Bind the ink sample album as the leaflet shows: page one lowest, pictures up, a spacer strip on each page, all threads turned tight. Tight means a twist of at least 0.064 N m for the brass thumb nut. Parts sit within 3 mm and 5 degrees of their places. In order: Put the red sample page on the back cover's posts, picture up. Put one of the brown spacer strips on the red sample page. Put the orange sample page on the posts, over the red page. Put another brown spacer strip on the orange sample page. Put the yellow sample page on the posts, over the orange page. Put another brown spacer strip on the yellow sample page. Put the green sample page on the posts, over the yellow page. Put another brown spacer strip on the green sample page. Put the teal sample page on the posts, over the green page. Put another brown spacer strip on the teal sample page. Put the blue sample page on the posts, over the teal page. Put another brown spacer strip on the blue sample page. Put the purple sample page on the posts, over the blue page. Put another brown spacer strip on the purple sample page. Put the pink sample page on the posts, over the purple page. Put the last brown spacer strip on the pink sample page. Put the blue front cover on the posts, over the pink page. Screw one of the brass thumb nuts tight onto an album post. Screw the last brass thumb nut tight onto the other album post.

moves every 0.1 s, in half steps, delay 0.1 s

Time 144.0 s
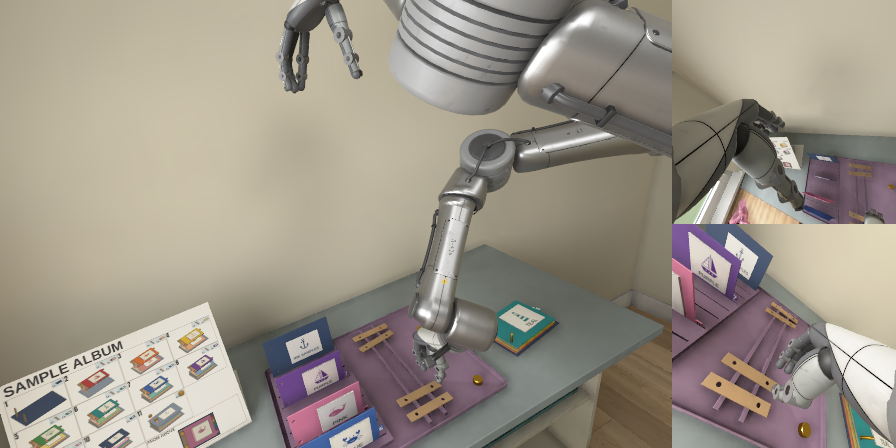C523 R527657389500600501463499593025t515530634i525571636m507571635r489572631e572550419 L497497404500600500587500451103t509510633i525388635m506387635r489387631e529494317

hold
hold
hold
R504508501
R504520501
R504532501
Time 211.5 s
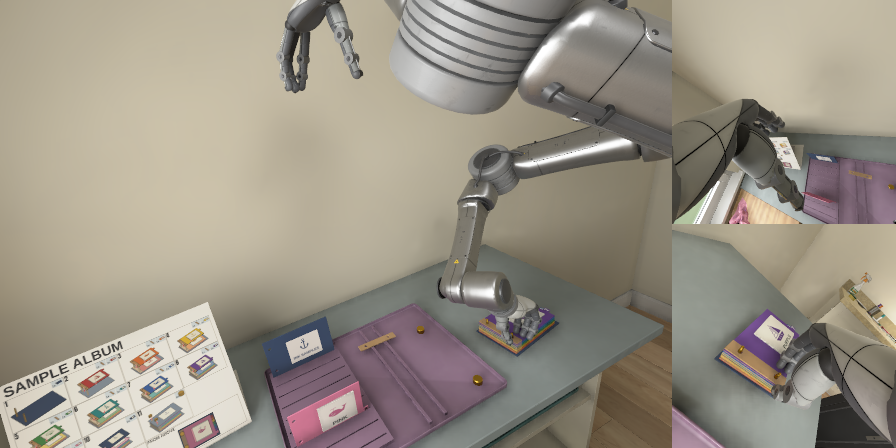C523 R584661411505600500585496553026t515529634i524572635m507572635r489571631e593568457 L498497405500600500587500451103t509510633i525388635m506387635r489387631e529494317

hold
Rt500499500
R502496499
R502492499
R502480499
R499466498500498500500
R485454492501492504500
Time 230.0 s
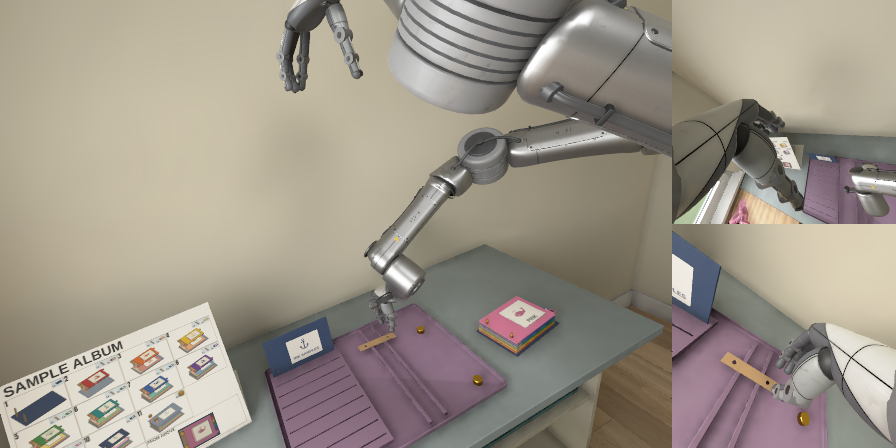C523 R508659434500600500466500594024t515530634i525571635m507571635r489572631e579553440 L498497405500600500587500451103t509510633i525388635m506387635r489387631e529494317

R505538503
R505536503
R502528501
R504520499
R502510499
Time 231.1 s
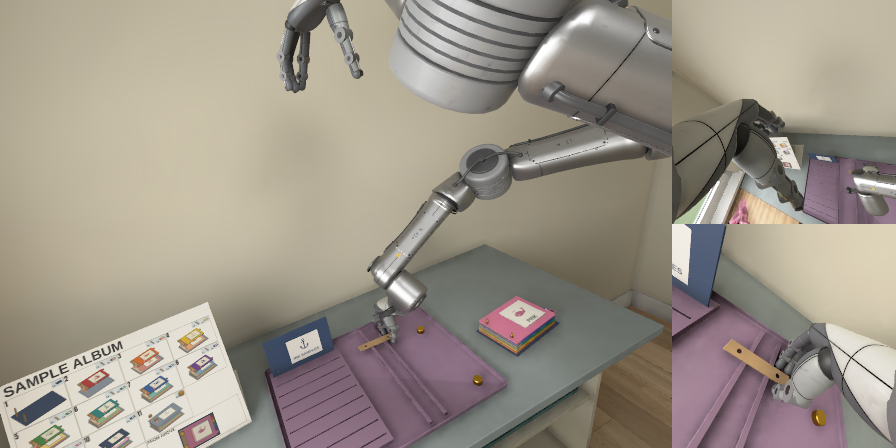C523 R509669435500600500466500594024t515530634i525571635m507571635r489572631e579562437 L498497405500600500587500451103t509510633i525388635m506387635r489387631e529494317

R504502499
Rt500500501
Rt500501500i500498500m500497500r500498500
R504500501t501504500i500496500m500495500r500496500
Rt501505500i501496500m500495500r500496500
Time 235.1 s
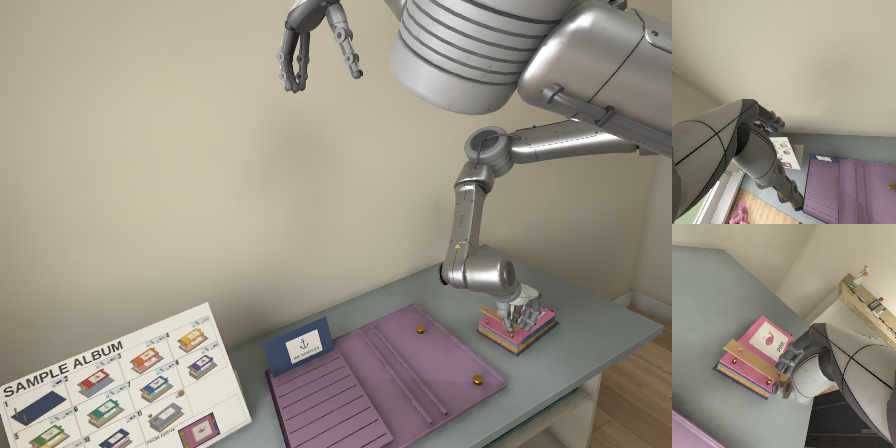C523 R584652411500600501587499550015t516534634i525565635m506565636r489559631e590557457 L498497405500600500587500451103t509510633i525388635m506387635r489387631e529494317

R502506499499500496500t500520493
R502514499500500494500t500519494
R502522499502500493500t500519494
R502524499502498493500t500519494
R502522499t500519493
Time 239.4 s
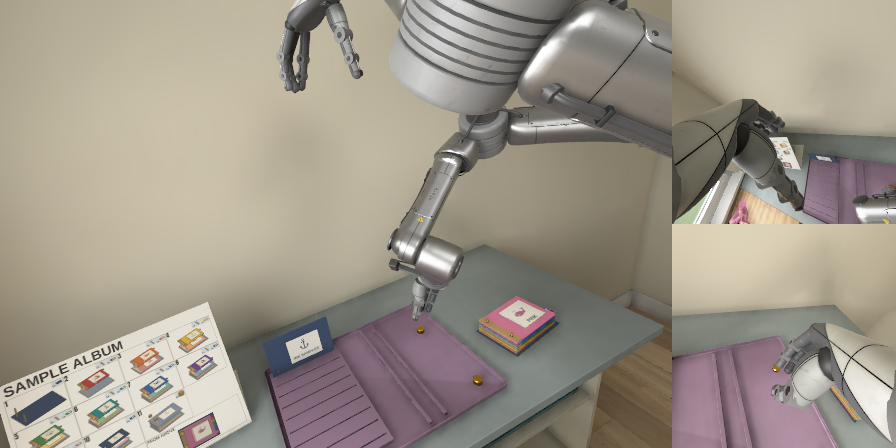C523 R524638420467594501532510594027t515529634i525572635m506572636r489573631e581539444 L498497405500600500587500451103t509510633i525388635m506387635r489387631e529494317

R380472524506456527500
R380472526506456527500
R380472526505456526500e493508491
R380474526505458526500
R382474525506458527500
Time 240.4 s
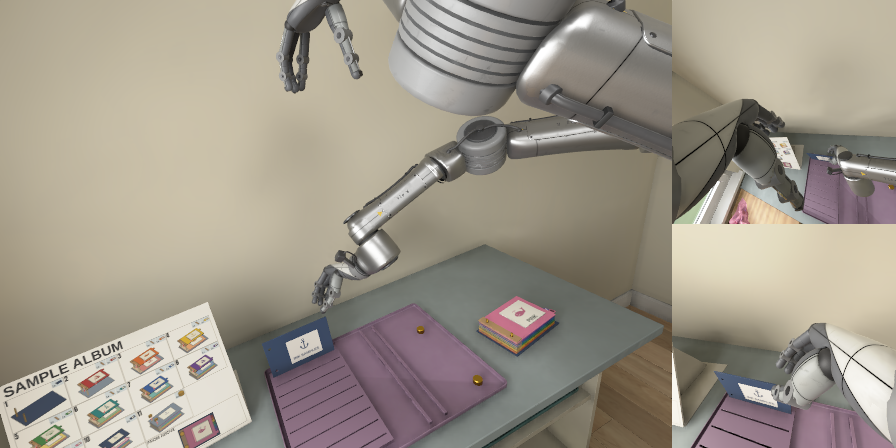C523 R466630429442578475462501592027t515529634i525572635m506572636r489573631e578547439 L497497405500600500587500451103t509510633i525388635m506387635r489387631e529494317

R502514499
hold
hold
Ri500499500m500498500
R504502501498500501500t500503501i500496500m500495500r500496500
R503512503494500500500t501504501i500495500m500494500
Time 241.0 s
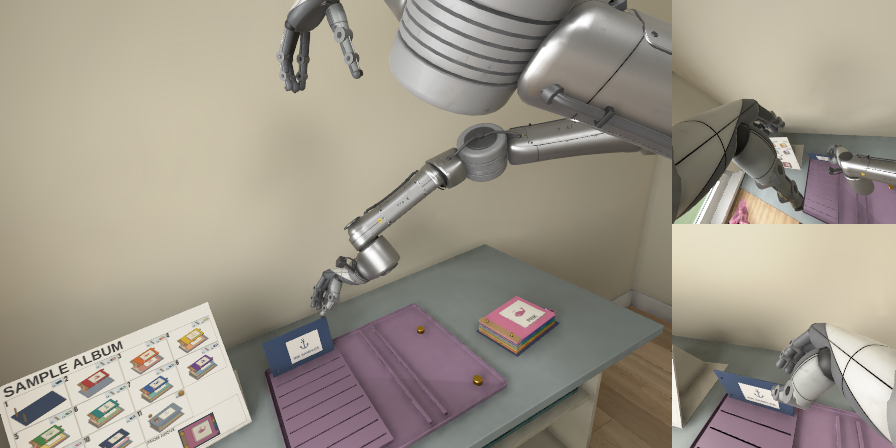C523 R466633429441577475461500592026t515529634i525572635m506572636r489573631e578550437 L498497405500600500587500451103t509510633i525388635m506387635r489387631e529494317

R503522503491500498500t501504500i500495500r500496500
R505532503491500496500t500503499i500498499m500498499r500496500
R505534503491500498500t501509498i499495499m500497499
R504532501t500499500i499500500m500499500
R504528501498500501500t500504499i500498500m500499500
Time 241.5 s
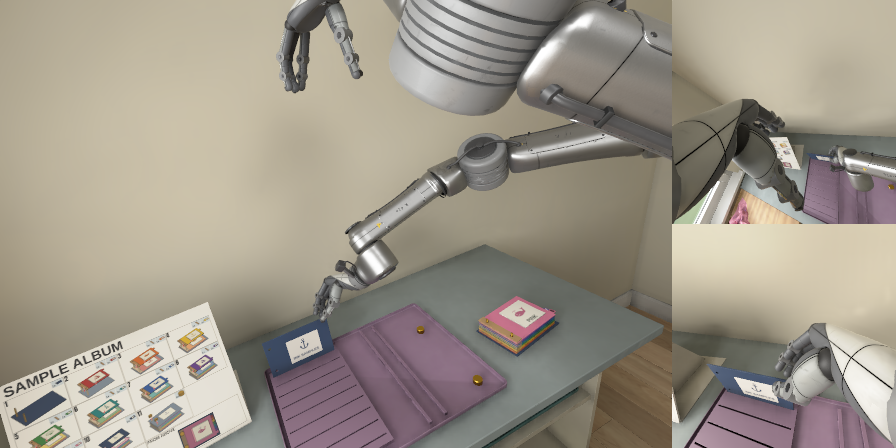C523 R465640430443576470461507592013t516536634i525565635m506565635r489566631e579557437 L497497405500600500587500451103t509510633i525388635m506387635r489387631e529494317

R506522498t500498501i501501500m500501500
R506514500m500501500
hold
R504500499
hold
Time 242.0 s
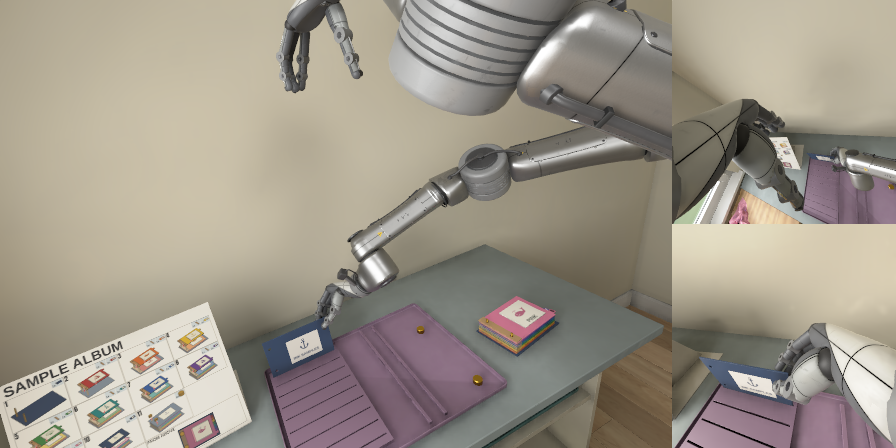C523 R465645430443576469461508592013t516536634i525565635m506565635r489566631e579562436 L497497405500600500587500451103t509510633i525388635m506387635r489387631e529494317

Ri500501501
R506496498
hold
Rt501504500i500496500m500497500r500497500
Rt501505500i500494500m500495500r500496500
Rt501505500i500493499m500495500r500496500
Rt501504500i499493499m500495500r500496500
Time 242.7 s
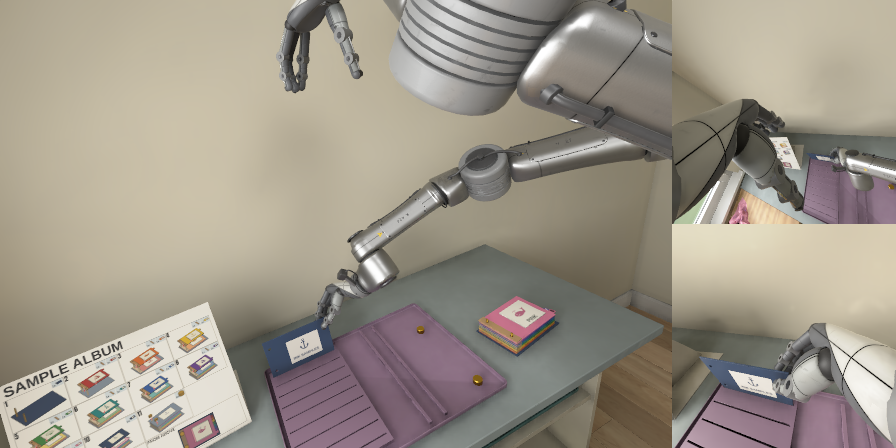C523 R465645430443576469461508592008t517539634i525563636m506563635r489563631e579562435 L498497405500600500587500451103t509510633i525388635m506387635r489387631e529494317

Rt501504500i500494500m500495500r500496500
Rt500501500i500499500m500498500r500495500
Rt501508497i499497498m500499499r500494500
Rt502516494i498494496m500498498
Rt502520492i498490495m500496497
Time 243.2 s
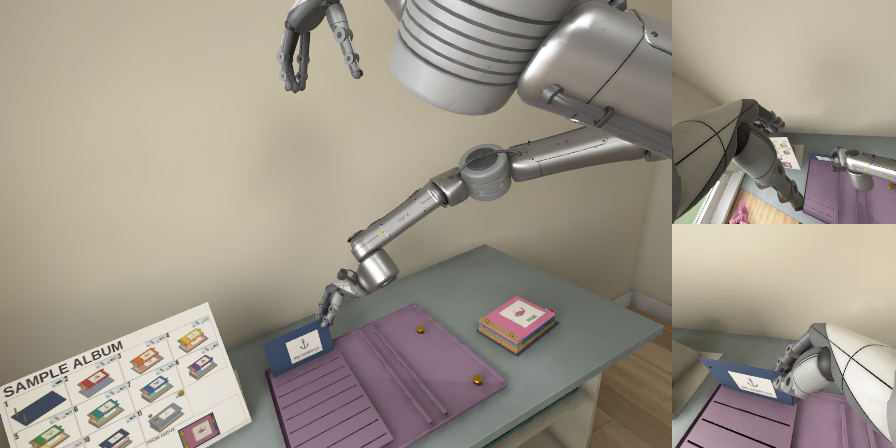C523 R465645430443576469461508592000t517541635i525558636m507558636r489556631e579562435 L498497405500600500587500451103t509510633i525388635m506387635r489387631e529494317

Rt501517493m499495497
Rt501517493i498489496m499494497r500499500
Rt501517494
Rt501517494
Rt501517494
Rt501517493m500495498
Rt501517493
R506494498t501517493
R506486498t501517493
R506466498t501517493r500496498
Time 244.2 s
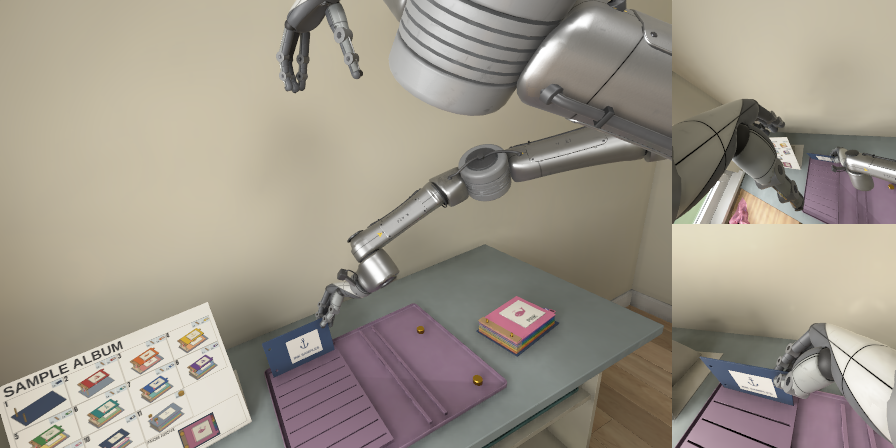C523 R465645430443576469461508592000t517544634i526558635m506558635r489554632e579562435 L497497405500600500587500451103t509510633i525388635m506387635r489387631e529494317

R506440498t501517493
R504412501t501517493
R504390499t501517493r500498499
R513386501498500499500t501517493
R525398501495500495500t501517493
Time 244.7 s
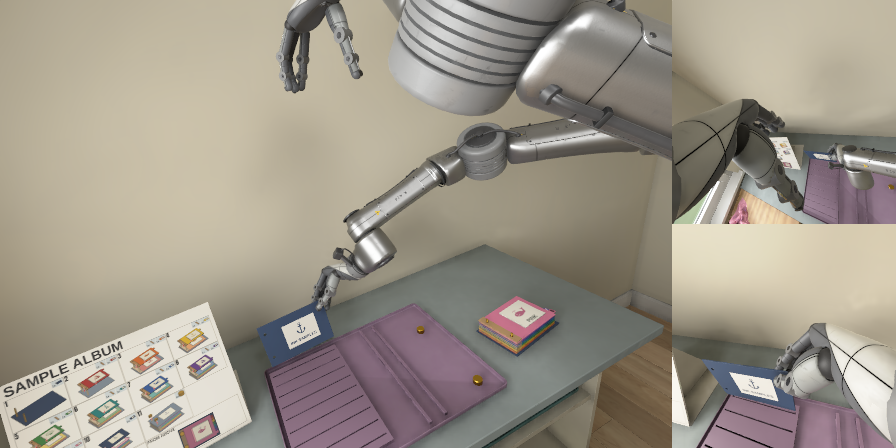C523 R465628430442576469461508592000t517544634i526558635m506558635r489553631e579548441 L497497405500600500587500451103t509510633i525388635m506387635r489387631e529494317

R550428507487500491500t501517493i497488495
R580468510479500485500t501517493
R606500515472500481500t500517493
R622516519467500480500t500517493e573494589
R626524520467500478500t500517493e579506586
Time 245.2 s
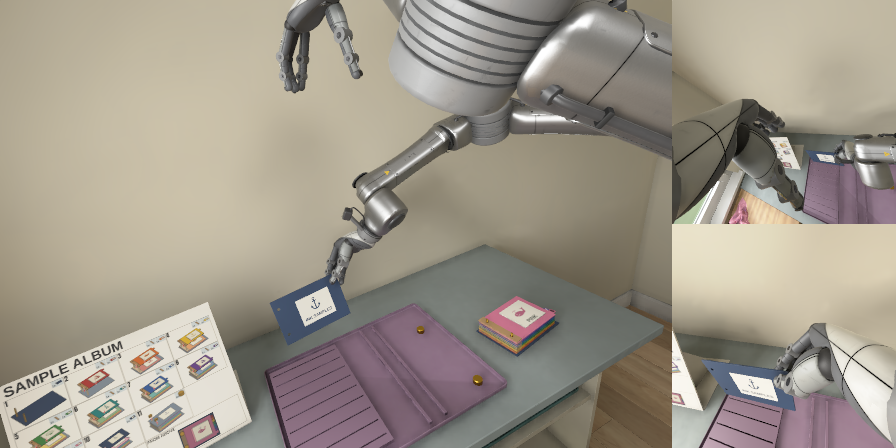C523 R481614432449576460464523590000t517544634i525558635m506558635r489553631e590534458 L497497405500600500587500451103t509510633i525388635m506387635r489387631e529494317

R628528518466500476500t500517493e583516580
R627528516464500477500t500517493e590522576
R628526518465500479500t500517493e593530571
R628528518467500478500t500517493
R628528518466500476500t500517493
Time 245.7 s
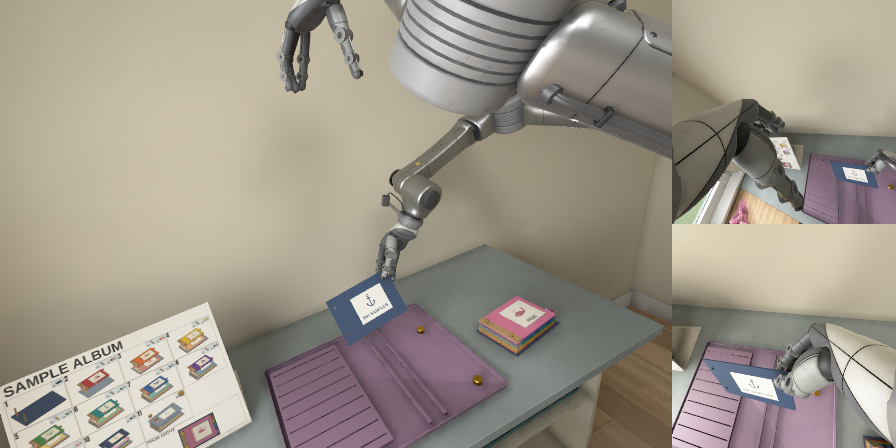C523 R514621437462570439473555579000t517543634i525558635m506558635r489553631e613535479 L498497405500600500587500451103t509510633i525388635m506387635r489387631e529494317

R627530516464500477500t500517493
R625528516465500479500t500517493
R627530516465500479500t500517493
R627528516465500479500t500517493m500496498
R627530516465500479500t500517494
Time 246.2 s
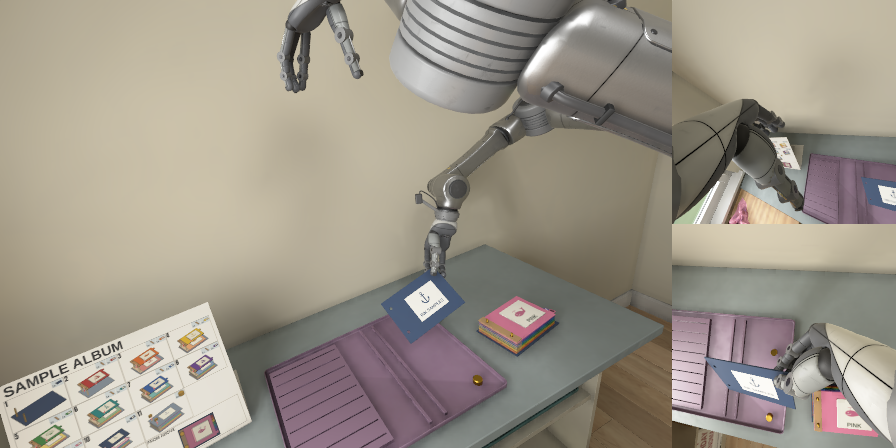C523 R548628442474555421488579560000t517543634i525557635m506558635r489553631e640544492 L498497405500600500587500451103t509510633i525388635m506387635r489387631e529494317

R625530516465500479500t500517494e593530513
R623530515467500478500t500517494
R618528514467500480500t500517493m500497499
R610526512470500482500t500518493
R597524512475500484500t499518493
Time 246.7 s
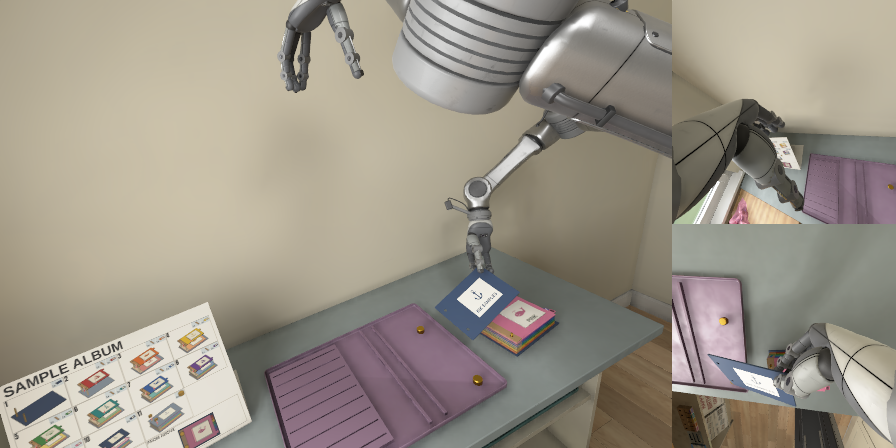C523 R580635446482535408505594534000t517543634i525557635m507557635r489553631e665551496 L498497405500600500587500451103t509510633i525388635m506387635r489387631e529495317

R583522507477500486500t499517493
R570522505480500489500t499517493
R555522505485500490500t499517493
R543522504490500493500t499517493
R532520501493500496500t499517493
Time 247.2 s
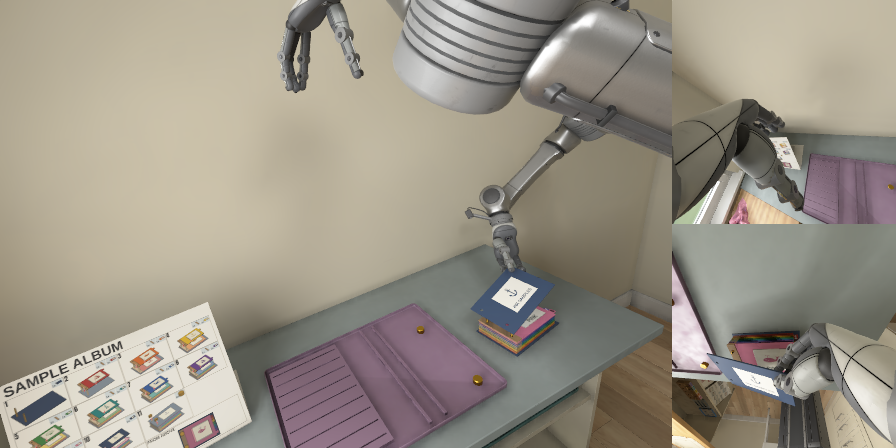C523 R601641449484518403517597516000t517543634i525557635m507558635r489553631e677555495 L498497405500600500587500451103t509510633i525388635m506387635r489387631e529495317

R518518499495500497500t499517493
R508514498t499517493
R503508497t499517493
R501504498t499517493
Rt499517493
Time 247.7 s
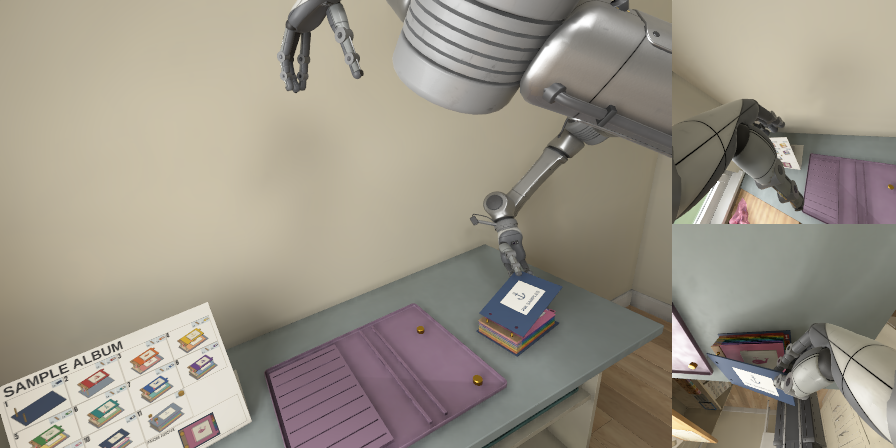C523 R606645450485515402520597512000t517543634i525557635m507558635r489553631e678558494 L498497405500600500587500451103t509510633i525388635m506387635r489387631e529495317

Rt499517493
Rt499517493
Rt499517493
Rt499517493
Rt499517494
R499498496t499517494
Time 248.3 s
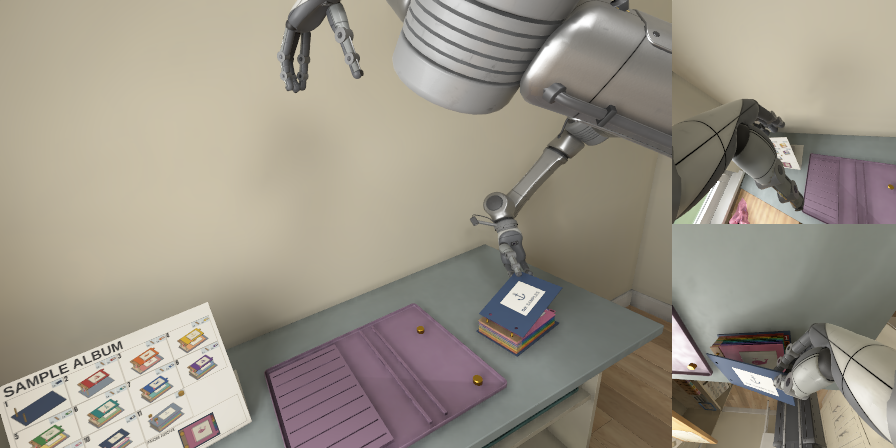C523 R606646450485515402520597512000t517543634i525557635m507557635r489553631e678558494 L498497405500600500587500451103t509510633i525388635m506387635r489387631e529495317

Rt499517493
Rt499518493
R501496496t499517493
Rt499517493
R501498498t499517493
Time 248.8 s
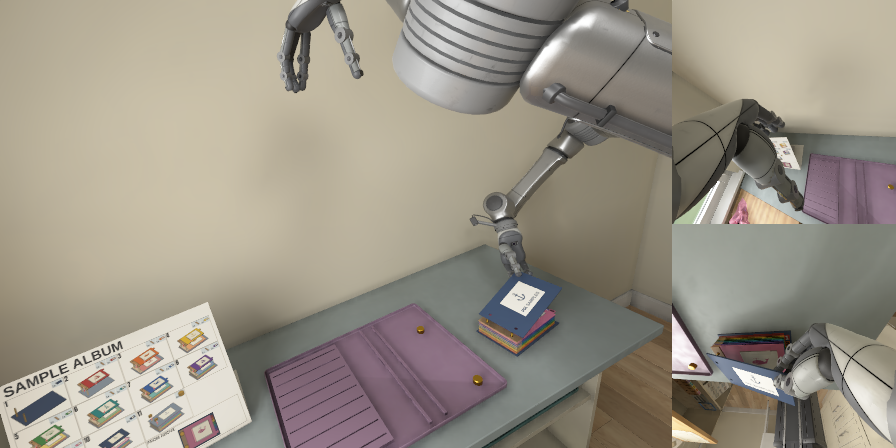C523 R605646450485515402520597512000t517543634i525557635m507557635r489553631e678558494 L498497405500600500587500451103t509510633i525388635m506387635r489387631e529495317

R501502498498502501500t498517493e492502500
R501506496495504504500t498517493
R501510496491506505500t498517493
R501516496491506507500t498517493
R501516498493506506500t498517493
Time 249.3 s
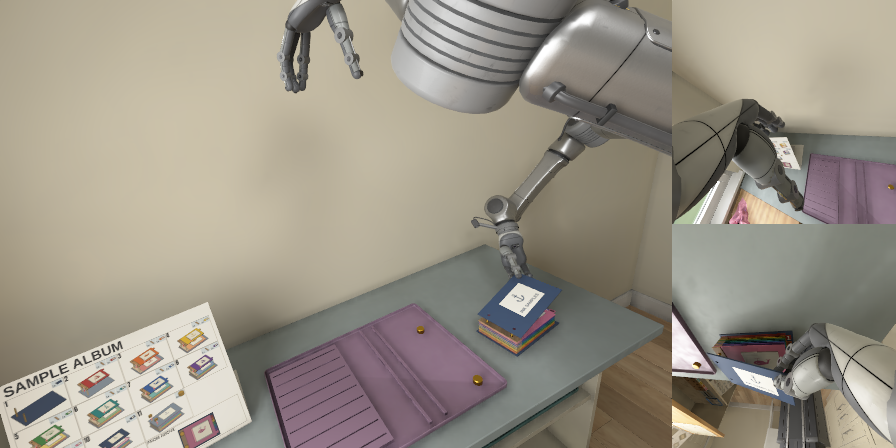C523 R605647449482510402518598507000t517543634i525557635m507557635r489553631e678559494 L498497405500600500587500451103t509510633i525388635m506387635r489387631e529494317

R501516498495504504500t498517494
R501514498t498517494
R501512496t498517493
R501512496t498517493
R501510498t498517493
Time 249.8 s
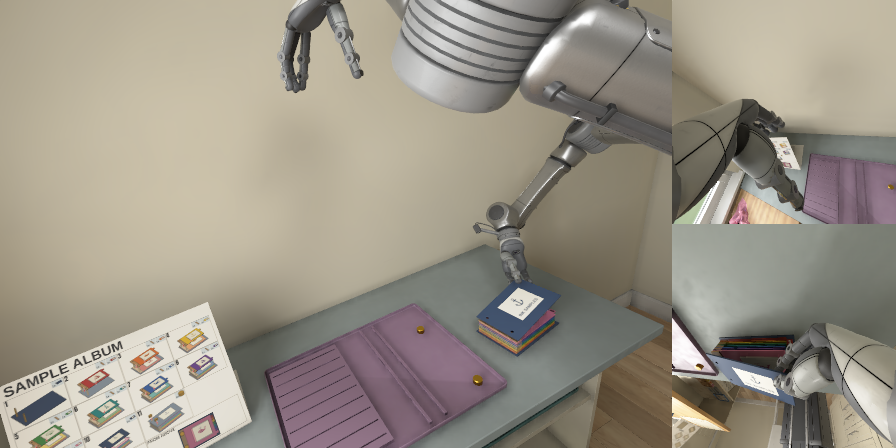C523 R605652449480507402516599503000t517543634i525557635m507557635r489553631e678564494 L498497405500600500587500451103t509510633i525388635m506387635r489387631e529494317

R501506498t498517493
R501502498t498517493r500497499
Rt498517493
Rt498517493
Rt498517493
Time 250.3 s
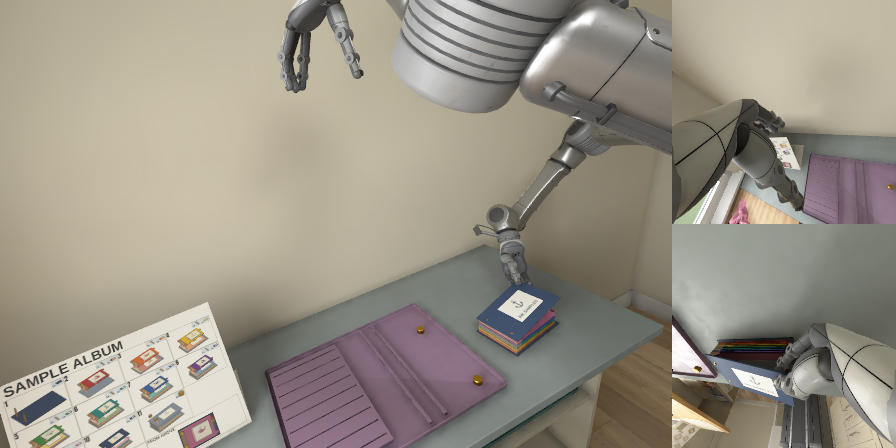C523 R605653449479507402516599503000t517543634i525557635m507557635r488552631e678565493 L498497405500600500587500451103t509510633i525388635m506387635r489387631e529494317

Rt498517493r501498499
Rt498513495i498492496m500498499r500499499
Rt499504499i499497499m500499500r500499500
Rt500499500i500501500m500501500r499500500
Rr500501500
Ri500501500m500501500
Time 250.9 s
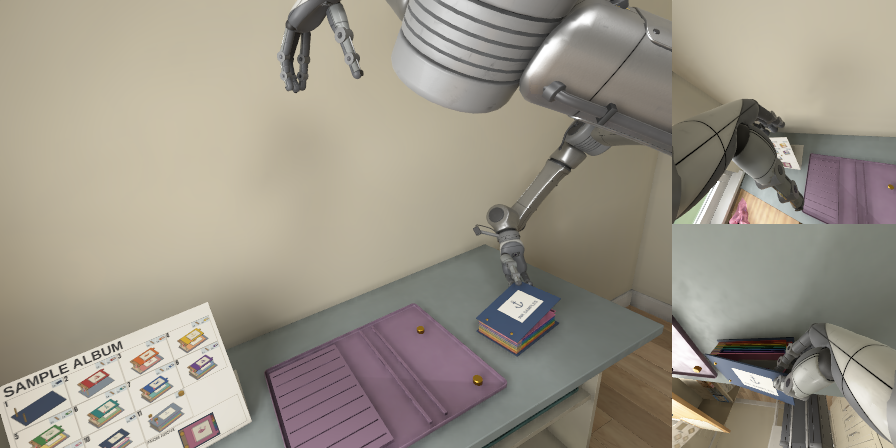C523 R605653449479507402516599504001t517541634i525558635m507558635r488553631e678565493 L498497405500600500587500451103t509510633i525388635m506387635r489387631e529494317

Rt500500499i500501500m500501500r500502500
Rt500498500i500503500m500503500r500503500
Rt499493500i500509500m500508500r500509500
Rt498490500i500511500m500511500r500511500
Rt499492500r500514500
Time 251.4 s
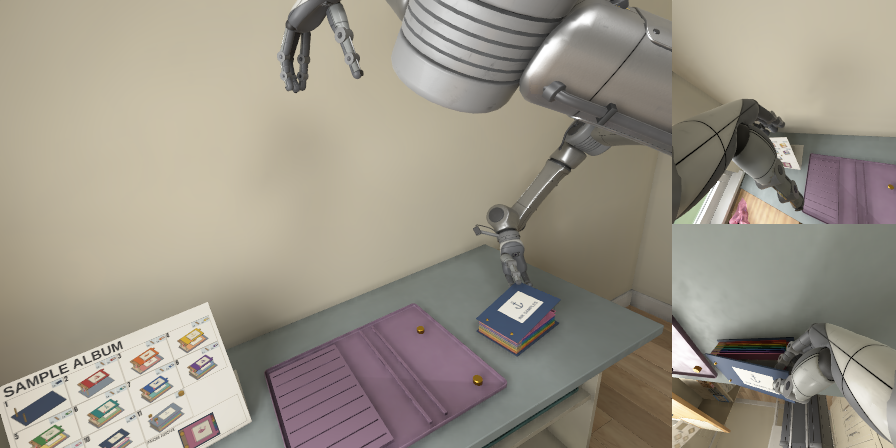C523 R605653449479507402516599503012t516536634i525565635m507565635r488560631e678565493 L498497405500600500587500451103t509510633i525388635m506387635r489387631e529494317

hold
hold
hold
R501498498502500499500
R501498496504500499500
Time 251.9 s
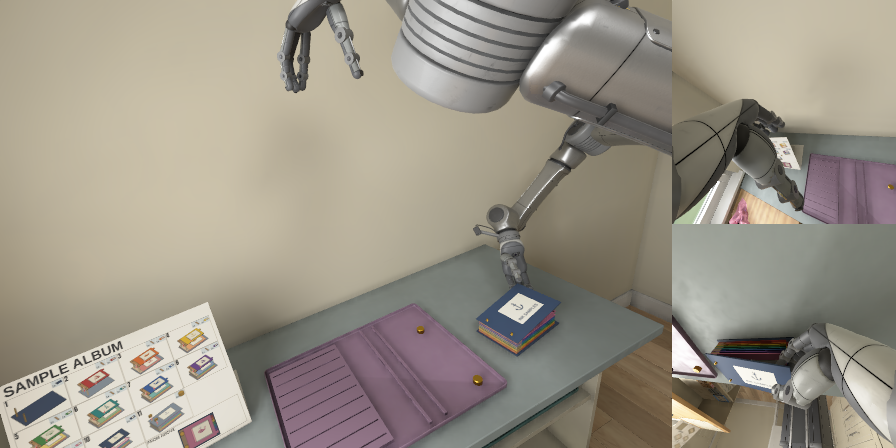C523 R605653449479507402516599504025t515530634i525571635m507571635r488571631e678565493 L498497405500600500587500451103t509510633i525388635m506387635r489387631e529494317

R500496494507498496500
R500494492512498490500
R499492490519496486500
R499492488524494483500
R499494488526494482500
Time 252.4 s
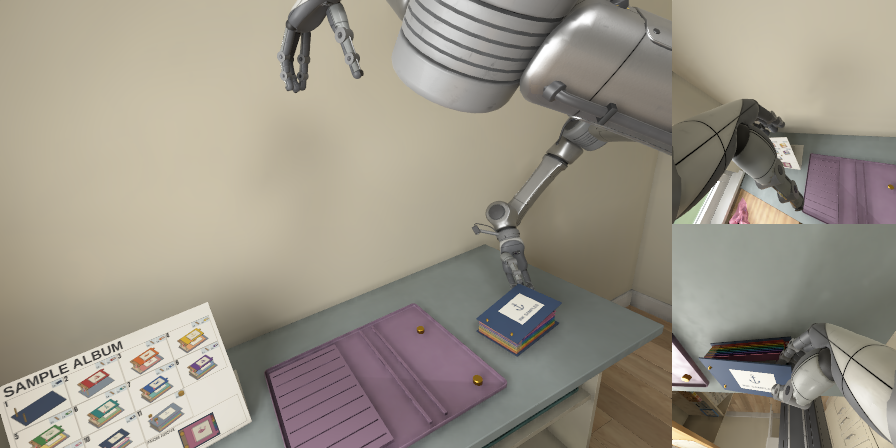C523 R605653448482519403523596515025t515530634i525571635m507571635r488571631e676562494 L498497405500600500587500451103t509510633i525388635m506387635r489387631e529494317

R505496488526494482500
R516498489525494485500
R528500490520494488500
R537502491516494498500e502476501
R540502493514494506500
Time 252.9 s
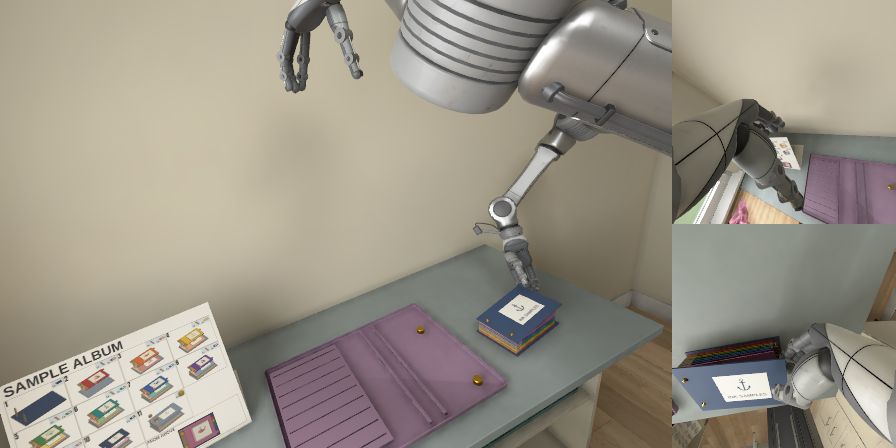C523 R610654446490541409534587536025t515530634i525571635m507571635r488571631e671554495 L498497405500600500587500451103t509510633i525388635m506387635r489387631e529494317

R538486493511494516500
R531464493505494519500
R520432496504496513500
R510412497502498506500
R501420498
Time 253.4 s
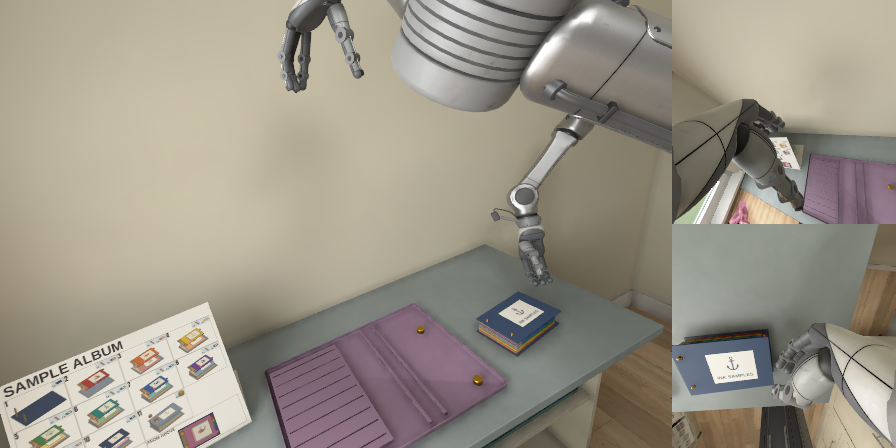C523 R617645446489546412521588543025t515530634i525571635m507571635r488571631e682544494 L498497405500600500587500451103t509510633i525388635m506387635r489387631e529494317

R499444496
R499472496
hold
hold
R501498498
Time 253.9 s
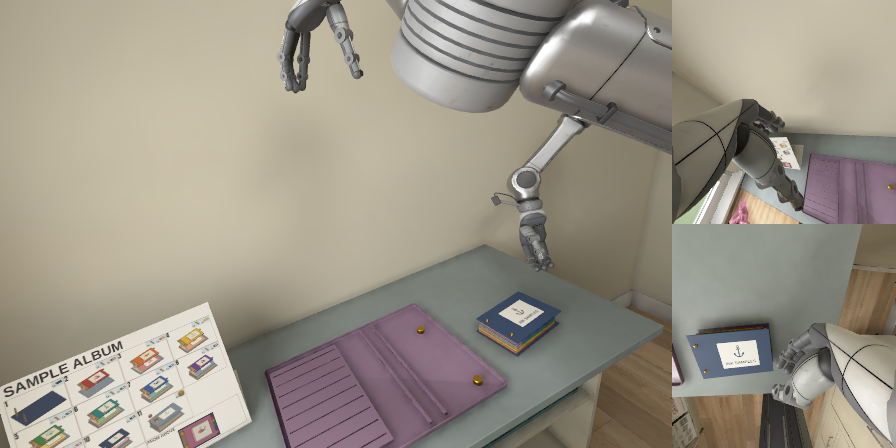C523 R617635445489546412521588543025t515530634i525571635m507571635r488571631e687537493 L498497405500600500587500451103t509510633i525388635m506387635r489387631e529494317

hold
Rt499496502i500506502m500503501r500499500
Rt497484503i501520503m500513502r500487492
Rt495471501i500528502m500527502r500476474
Rt495468498i500532498m500530501r501474454
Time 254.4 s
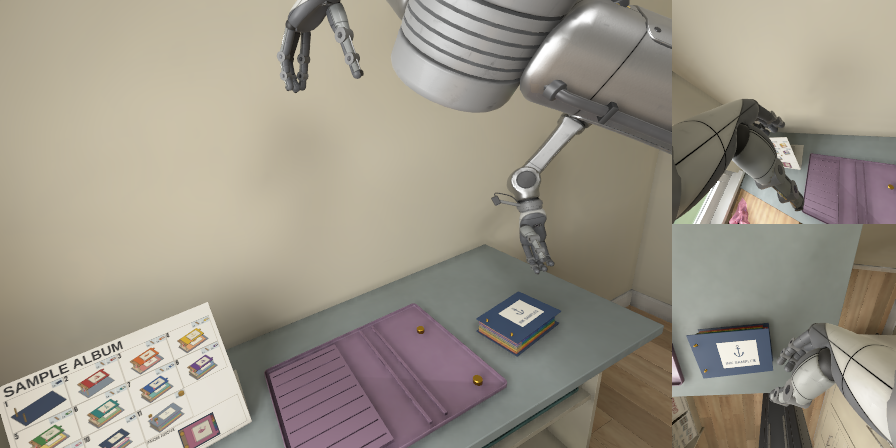C523 R617635445489546412521588543048t513519637i526586638m507580637r488562625e687537493 L498497405500600500587500451103t509510633i525388635m506387635r489387631e529494317

Rt497477496m500527498r501489456
Ri500511497r501497475
Rr500499491
Rt500498500i500501500r500500494
R497498497t501505501i500496501m500499500
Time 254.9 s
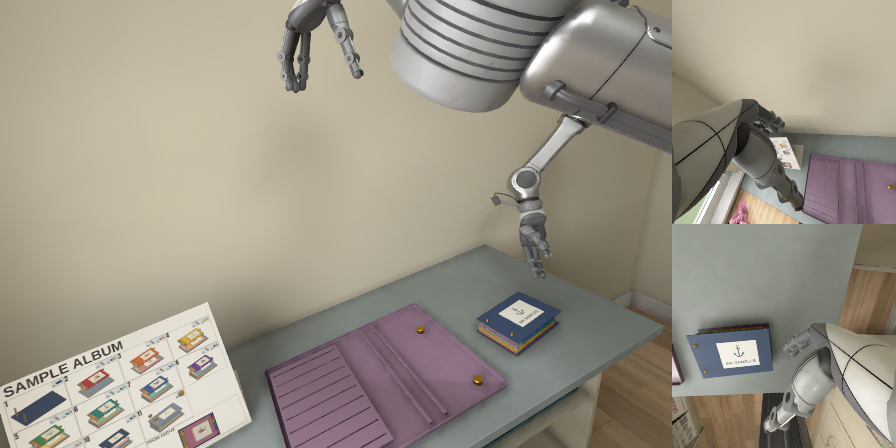C523 R617635445489546412521588543104t509490633i525613635m507613635r489542575e687537493 L498497405500600500587500451103t509510633i525388635m506387635r489387631e529494317

R482498495507496502500t501509501i500492501m500495500
R461500494516492504500t502511501i500490500m500491500
R426504490526486505500t502510500i500490500m500490500e415506514
R398506485538478508500t502510500i500490500m500490500
R381508484545474510500t502510500i500490500m500490500
